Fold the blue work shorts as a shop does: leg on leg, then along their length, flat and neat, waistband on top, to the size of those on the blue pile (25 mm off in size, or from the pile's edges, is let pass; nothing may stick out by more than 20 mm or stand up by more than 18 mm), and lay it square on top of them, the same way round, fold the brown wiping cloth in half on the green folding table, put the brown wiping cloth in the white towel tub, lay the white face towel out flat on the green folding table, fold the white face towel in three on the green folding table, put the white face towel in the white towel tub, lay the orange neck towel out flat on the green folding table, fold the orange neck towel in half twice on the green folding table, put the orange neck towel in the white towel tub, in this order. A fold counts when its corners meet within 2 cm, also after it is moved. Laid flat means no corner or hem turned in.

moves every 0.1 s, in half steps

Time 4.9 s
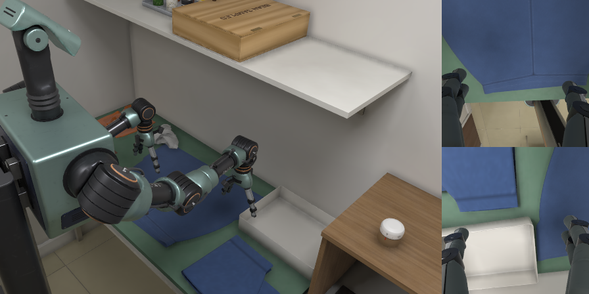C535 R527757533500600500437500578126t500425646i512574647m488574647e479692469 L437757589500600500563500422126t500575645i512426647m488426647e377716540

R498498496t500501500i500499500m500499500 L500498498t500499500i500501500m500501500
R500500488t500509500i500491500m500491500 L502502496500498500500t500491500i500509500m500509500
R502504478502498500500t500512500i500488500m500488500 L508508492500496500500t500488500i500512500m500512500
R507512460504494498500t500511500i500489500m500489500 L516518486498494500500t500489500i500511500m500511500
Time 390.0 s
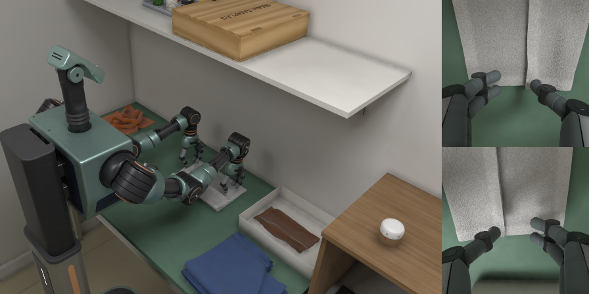C535 R525795599492600501571505570040t500471645i512528646m488528646e481744536 L480795641501600492428495430040t500529645i512472647m488473647e417746597

B540501500
B531501500
B516500500
hold
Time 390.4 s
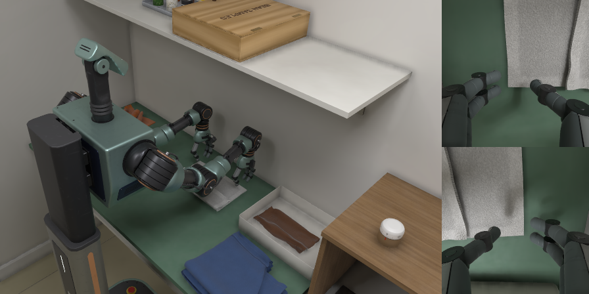C535 R535796610491600500571506570040t500471645i512528646m488528646e490745546 L491796652501600491429494430040t500529645i512472647m488473647e427747607

L494494494
hold
hold
hold
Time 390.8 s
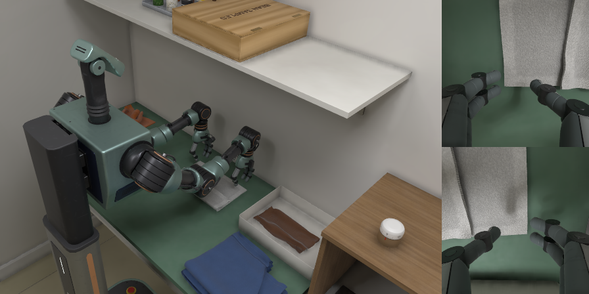C535 R534795608492600501571505570040t500471645i512528646m488528646e490745546 L489795650501600491428495430040t500529645i512472647m488473647e426747607

hold
R498498498502500500500
hold
hold
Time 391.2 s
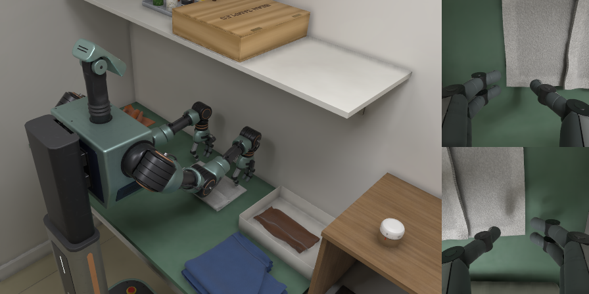C535 R535795609492600501571505570040t500471645i512528646m488528646e490745545 L490795651501600491429495430040t500529645i512472647m488473647e427747607

hold
R500502500 L500502500
R500508500 L500508500
R500514498500500498500 L500514500502500500500
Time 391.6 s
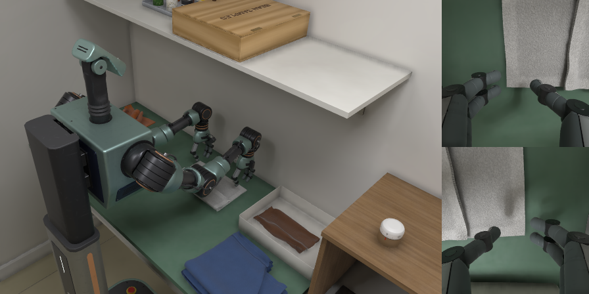C535 R535796609491600501571505570040t500471645i512528646m488528646e490745545 L490796651501600491428495430040t500529645i512472647m488473647e427747607

R500518498 L500518498
R500518500 L500518498502500500500
R502518500500500498500 L500520500
R502514500 L500516500502500500500
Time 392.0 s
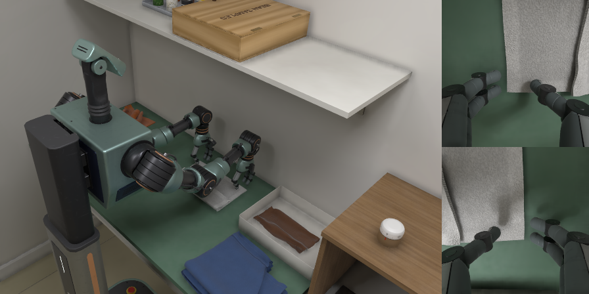C535 R535801609493600501571504570040t500471645i512528646m488528646e490745545 L490801651501600492428495430040t500529645i512472647m488473647e427747607

R500510498 L500508500
R500504498 L498504498
L498500498
R498500498 L498502498
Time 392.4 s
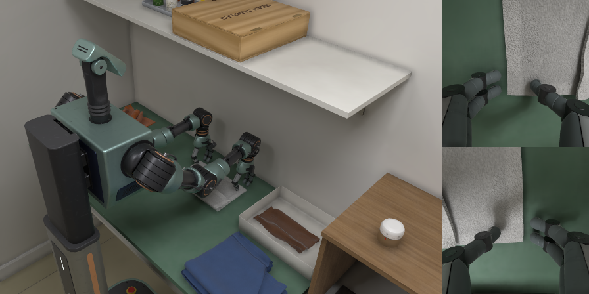C535 R536803609493600501571504570040t500471645i512528646m488528646e490745545 L490803651501600493428496430040t500529645i512472647m488473647e426747607

R498502498 L498504498
R498504498 L498504500
R498504498 L498502500
R498502498 L500500498
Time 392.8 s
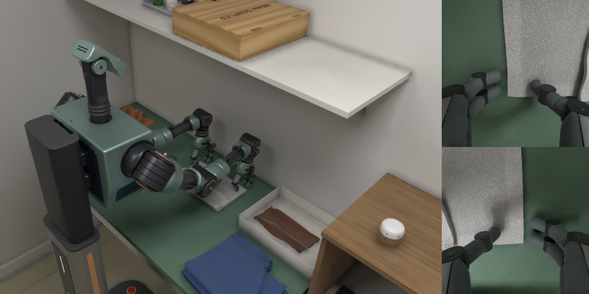C535 R536804609493600501571504570040t500471645i512528646m488528646e490745545 L490804651501600493428496430040t500529645i512472647m488473647e426747607

R498500498 L498502498
Lm500499500
hold
hold
R496500496502500496500t500504500i500496500m500496500 L496502494502498498500t500495500i500505500m500504500
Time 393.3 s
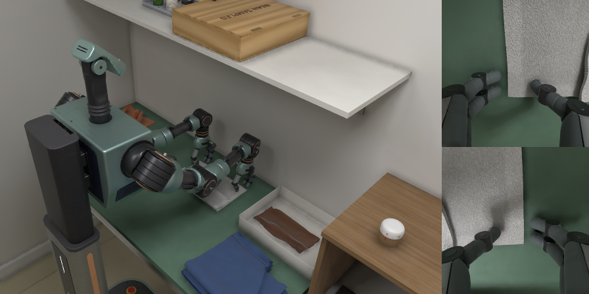C535 R536804609493600501571504570040t500471645i512528646m488528646e491745545 L491804651501600494429496430040t500529645i512473647m488473646e426747607

R494500494504500494500 L492502492504498496500
R492500492i500496500m500496500 L490500490i500505500
R492500492t500504500i500496500m500496500 L492500492t500496500i500505500m500505500
R494500494t500503501i500496501m500496501 L494502494t500496500i500505500m500504500
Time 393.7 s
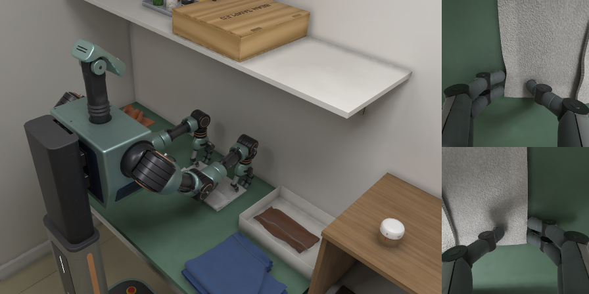C535 R534804608496600503571501570029t500477645i512523646m488523646e488748543 L489804650503600495429499430028t500523645i512479647m488477646e425750604

R494500494t500503501i500496501m500496501 L494500494i500505500m500504500
R494500494t500503501i500495500m500495500 L494500494t500496501i500505500m500505500
R494500494t500504501i500494500m500494500 L494500494502500500500t500497501i500505500
R494500494t500504500i500494499m500494499 L494500494t500496501i500505500m500505500
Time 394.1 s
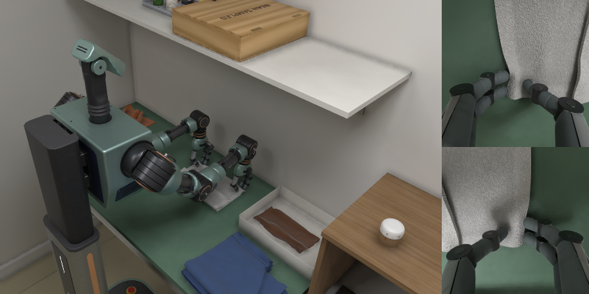C535 R534804607496600503571501570019t500482645i512518647m488517647e487749543 L488804649503600496429499430018t500518645i512484647m488482646e424751603

R494500494t500505500i500494500m500494500 L492500494t500495500i500506500m500505500
R494500494t500505500i500494500m500495500 L492502494t500495500i500506500m500505500
R494500494t500504500i500495500m500495500 L494502494t500495500i500506499m500505500
R494500494t500504500i500494500m500495500 L494500494t500496500i500506499m500505500
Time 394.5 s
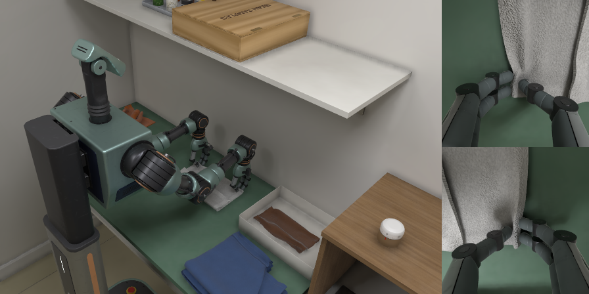C535 R532804606495600503571501570007t500487645i512512647m488512647e485750542 L487804648503600496429499429007t500512645i512489647m488488647e423752601

R494500494t500504500i500494500m500495500 L494500494t500496500i500506499m500505500
Rt500504501i500494500m500495500 Lt500496500i500506500m500505500
Rt500504500i500494499m500494499 Lt500496500i500506500m500505500
Rt500505500i500493499m500493499 Lt500495500i500507500m500506500
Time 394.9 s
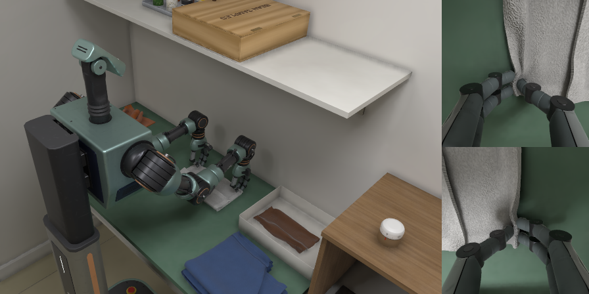C535 R532804605496600503571501570002t500490646i512509648m488509648e485751542 L487804648503600496429499429002t500510646i512492648m488491648e423753601

R498502498t500501500i500492499m500492499 Lt500499499i500503498m500507499
Rt500501499i500497498m500495498 Lt500499499i500503498m500508499
Rt500510496i500491496m500491496 Lt500496499i500506498m500504498
Rt500517493i500486494m500487494 Lt500489496i500511496m500508496
